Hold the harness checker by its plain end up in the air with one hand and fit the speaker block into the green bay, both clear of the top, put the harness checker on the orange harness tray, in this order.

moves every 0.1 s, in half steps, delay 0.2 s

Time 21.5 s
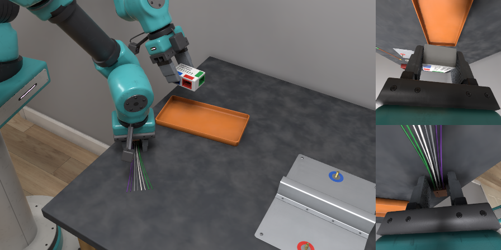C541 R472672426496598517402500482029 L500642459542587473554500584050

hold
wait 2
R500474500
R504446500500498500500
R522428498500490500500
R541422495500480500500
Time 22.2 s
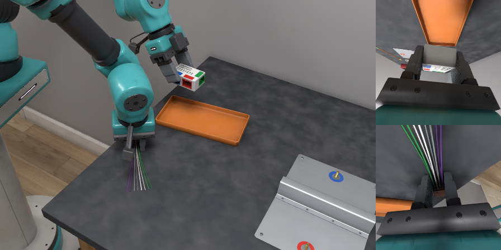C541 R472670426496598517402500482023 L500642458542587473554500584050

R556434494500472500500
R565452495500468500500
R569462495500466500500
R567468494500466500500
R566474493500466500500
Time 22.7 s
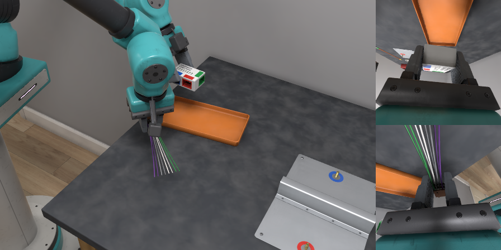C541 R484652425493598516407500462023 L500642459542587473554500584050

R566476493500466500500
R567478494501466498500
R566480496501466498500
R555482500498468499500
R544482508498470499500
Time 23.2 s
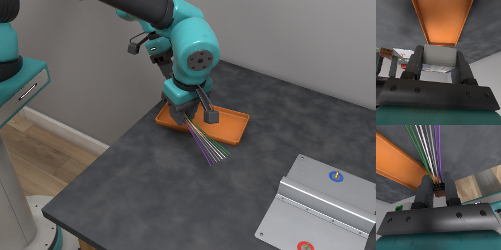C541 R505643423488598513427500431023 L500642459542587473554500584050

R522482519500474500500
R502486522500482500500
R497492514500490500500
R498498504
hold
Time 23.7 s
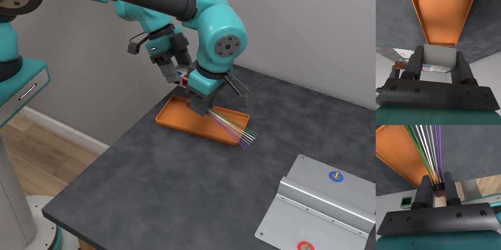C541 R512639426485598510444500417023 L500642459542587473554500584050

hold
hold
R514504528
R528506557
R536508572
R536506572
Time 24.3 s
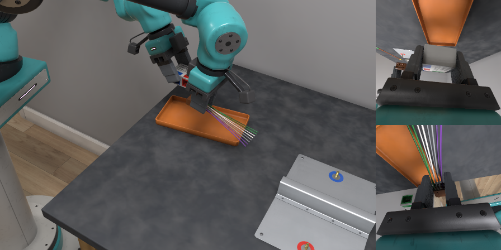C541 R513639429485598510446500416023 L500642458542587473554500584050

R529508564
R518504546
R504502530
R497502519
R496500507
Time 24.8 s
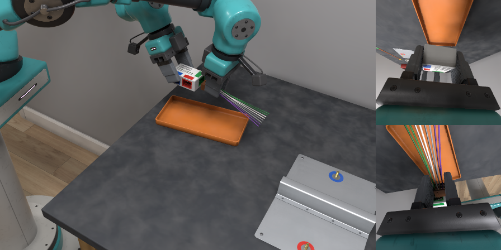C541 R521640447485598509446500416023 L500642458542587473554500584050

hold
hold
hold
R500502500
R499502502
R495502504500498500500
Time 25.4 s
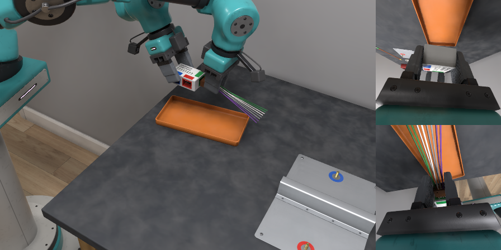C541 R520641449485598509446500416023 L500642459542587473554500584050

R493500505
R489500508502500501500 L504500497
R486500508 L506500497499502497500
R487500511501494503500 L509500496
R489500512501490503500 L512500495
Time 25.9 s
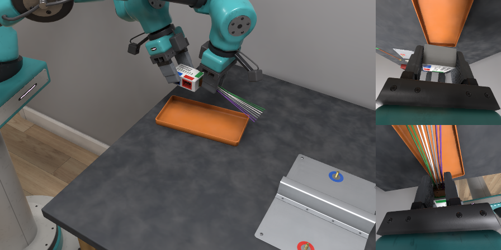C541 R519641450485598510446500416023 L500642458541587473554500584050

R490500510503492504500
R488498509503498504500
R487500507502510505500
R485500506502518505500
R487500507503512504500
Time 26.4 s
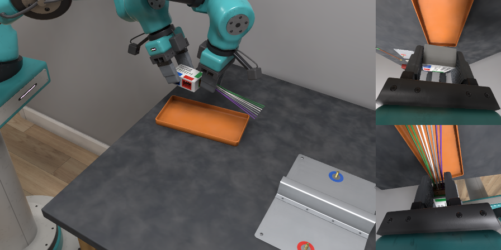C541 R518641450485598509449500414023 L500642458542587473555500583050

hold
R491502511501490503500
R492502514501482503500
R491502511503484504500
R491500509503494504500
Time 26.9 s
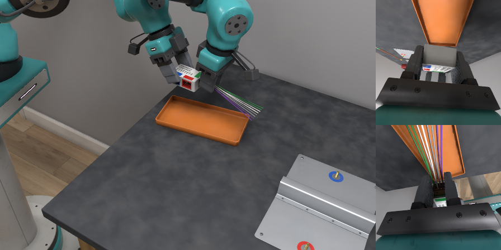C541 R518641450485598510446500416023 L500642458542587473555500584050

R489500508501508503500
R487500507500516504500
R487502507502512505500
R489502508503504504500
R491500511501490503500
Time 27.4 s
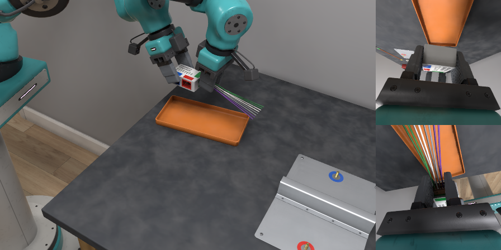C541 R517641450485598510443500418023 L500642458541587472556500583050

R492500514501482503500
R491502511503486504500
hold
R489502508501508503500
R487500507501516503500
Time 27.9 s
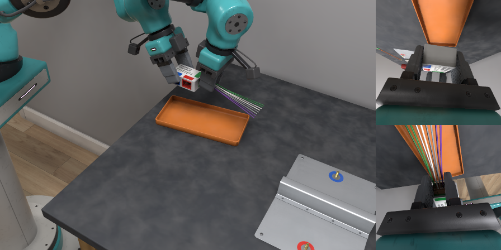C541 R517641451485598509449500414023 L500642458541587473555500584050

R487500507503512504500
hold
R491502511503490504500
R493502512503482504500
R493500512501486503500
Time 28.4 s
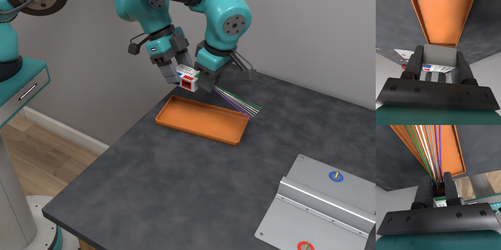C541 R517641450486598510443500418023 L500642458541587473555500583050

R491500509
R490502506501508503500
R489502503502516505500
R490502506503512504500
hold
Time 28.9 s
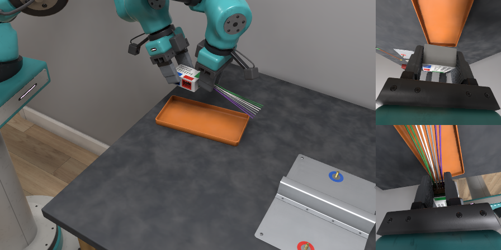C541 R517641451485598510446500416023 L500642458541587472555500583050

R492500510501492503500
R494500511501484503500
hold
hold
R492502507503500504500
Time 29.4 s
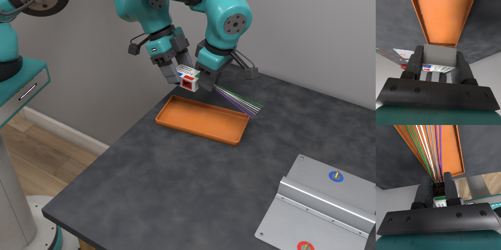C541 R517641451485598509448500415023 L500642458542587473554500584050

R490502506503504504500
hold
R492500507
R495500504501500503500 L508496498
R498500504499500502500 L503496499
R501502503 L499496502500498500500
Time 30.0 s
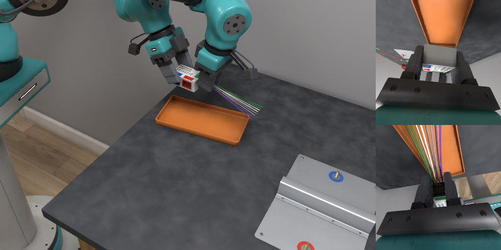C541 R517641451485598510446500416023 L500642458541587473555500583050

R504502500498500499500 L498494504
hold
hold
hold
R501502498500500500528 L497496501
L498496499499500497500
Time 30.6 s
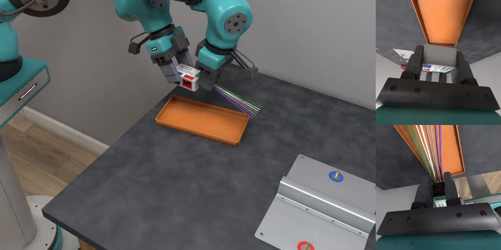C541 R517640451485598509446500416023 L500642459541587473555500584050

hold
R503496499
R507478495
R512456486 L500502500500498500500
R501440473 L500512500500492500500
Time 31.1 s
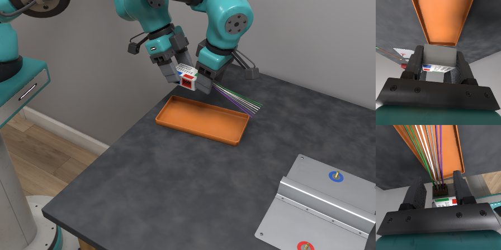C541 R517640451484598509446500416051 L500641458542587473555500584050

R486434460 L501524498500486500500
R471446457 L501548498500478500500
R464468462 L499568497499476502500
R475484475 L499570497499482502500
R492494493 L501556498500490500500
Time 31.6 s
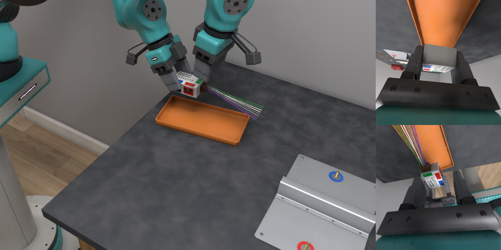C541 R514625442485598510446500416051 L500650458545587479543500590050

R500500500500500500500 L500534500
L498512499
hold
hold
hold
L499522497
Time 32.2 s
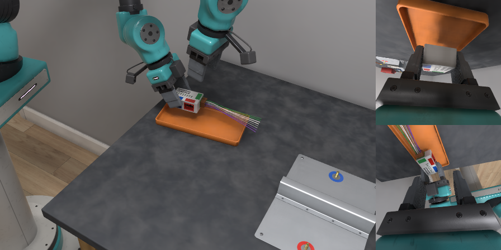C541 R512624440485598510446500416051 L500660458546587482537500593050

L500542496
L499542497
L498532499
L500522500
L500516500500500500516
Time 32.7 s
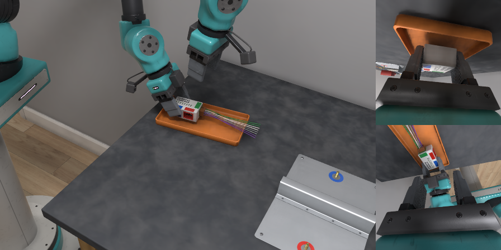C541 R512624440485598510446500416051 L500668457546587482537500593050

L500508500
hold
hold
hold
hold
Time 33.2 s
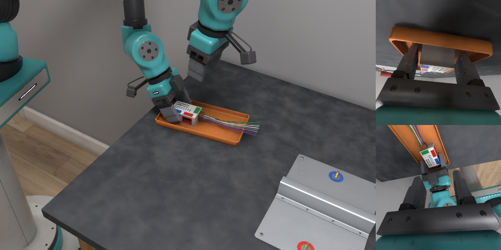C541 R512624440485598510446500416051 L500671457546587482537500593066

L500470500
L499438502
L494420503
L489410503500500500528
L484404505
L480410507
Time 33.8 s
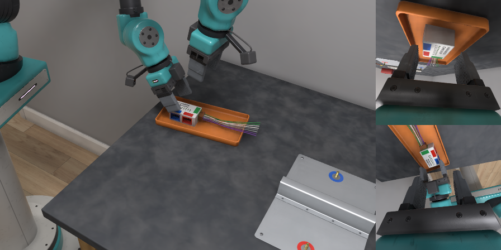C541 R512624440485598510446500416051 L499660458546587482537500593066

L482416508502500501500
L485434506
L492462502
hold
L500500500
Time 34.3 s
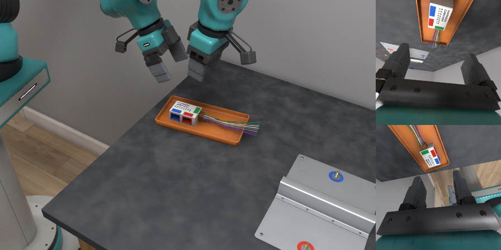C541 R512624440485598510446500416051 L495636459546587482537500593094

hold
hold
hold
hold
hold
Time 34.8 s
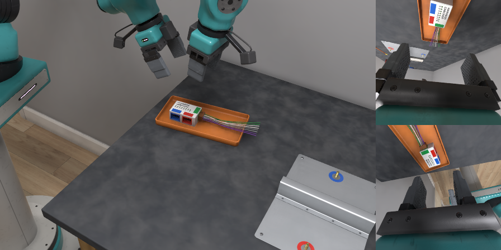C541 R512624440485598510446500416051 L494635459546587482537500593094

hold
hold
hold
hold
hold
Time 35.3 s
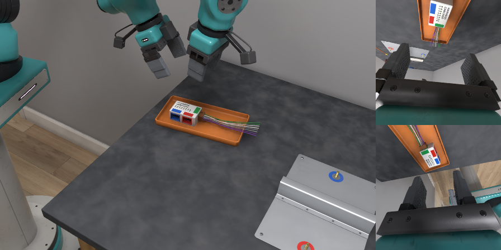C541 R512624440485598510446500416051 L494635459546587482537500593094

done
